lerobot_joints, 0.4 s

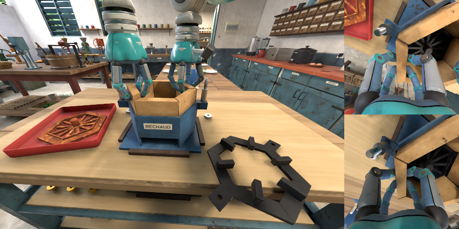R joints 93 14 -81 57 95 -84 -16, 521 6 149, 0 0 -100, 23 97 -1, 25, tips 0 -20 121, 18 0 121, 0 19 121, -19 0 121. L joints 79 44 -69 104 -92 91 63, 433 134 161, 0 0 -100, 98 -20 0, 25, tips 0 19 121, 19 0 121, 0 -19 121, -19 0 121. Torso joints 503. Base. Head 6 32. Camera 166 9 269, 85 9 -52, 10 -100 0
{"right_j1.pos": 92.6, "right_j2.pos": 14.1, "right_j3.pos": -81.0, "right_j4.pos": 56.9, "right_j5.pos": 95.3, "right_j6.pos": -83.9, "right_j7.pos": -16.5, "right_grip.pos": 20, "right_thumb_x.pos": 0.0, "right_thumb_y.pos": -19.8, "right_thumb_z.pos": 120.7, "right_index_x.pos": 17.9, "right_index_y.pos": 0.0, "right_index_z.pos": 120.9, "right_middle_x.pos": 0.0, "right_middle_y.pos": 18.9, "right_middle_z.pos": 120.6, "right_ring_x.pos": -19.4, "right_ring_y.pos": 0.0, "right_ring_z.pos": 120.7, "left_j1.pos": 78.6, "left_j2.pos": 44.2, "left_j3.pos": -69.2, "left_j4.pos": 103.9, "left_j5.pos": -92.4, "left_j6.pos": 90.9, "left_j7.pos": 63.2, "left_grip.pos": 20, "left_thumb_x.pos": 0.0, "left_thumb_y.pos": 19.0, "left_thumb_z.pos": 121.2, "left_index_x.pos": 18.6, "left_index_y.pos": 0.0, "left_index_z.pos": 121.0, "left_middle_x.pos": 0.0, "left_middle_y.pos": -19.1, "left_middle_z.pos": 121.0, "left_ring_x.pos": -19.0, "left_ring_y.pos": 0.0, "left_ring_z.pos": 121.1, "t1.pos": 503.4, "forward.pos": 0.0, "left.pos": 0.0, "turn_left.pos": 0.0, "pan.pos": 5.7, "tilt.pos": 31.6}

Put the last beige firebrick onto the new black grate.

{"right_j1.pos": 92.3, "right_j2.pos": 13.8, "right_j3.pos": -81.0, "right_j4.pos": 56.5, "right_j5.pos": 94.9, "right_j6.pos": -83.8, "right_j7.pos": -16.7, "right_grip.pos": 8, "right_thumb_x.pos": 0.0, "right_thumb_y.pos": -4.7, "right_thumb_z.pos": 112.7, "right_index_x.pos": -7.1, "right_index_y.pos": 2.0, "right_index_z.pos": 104.9, "right_middle_x.pos": -1.0, "right_middle_y.pos": -7.1, "right_middle_z.pos": 103.7, "right_ring_x.pos": 8.6, "right_ring_y.pos": 2.0, "right_ring_z.pos": 102.7, "left_j1.pos": 77.8, "left_j2.pos": 43.8, "left_j3.pos": -71.0, "left_j4.pos": 103.8, "left_j5.pos": -93.6, "left_j6.pos": 89.1, "left_j7.pos": 63.3, "left_grip.pos": 8, "left_thumb_x.pos": 0.0, "left_thumb_y.pos": 2.9, "left_thumb_z.pos": 112.9, "left_index_x.pos": -8.3, "left_index_y.pos": -2.0, "left_index_z.pos": 103.0, "left_middle_x.pos": -1.0, "left_middle_y.pos": 8.8, "left_middle_z.pos": 102.0, "left_ring_x.pos": 9.0, "left_ring_y.pos": -2.0, "left_ring_z.pos": 102.1, "t1.pos": 505.2, "forward.pos": 0.1, "left.pos": 0.0, "turn_left.pos": 0.0, "pan.pos": 5.7, "tilt.pos": 31.6}
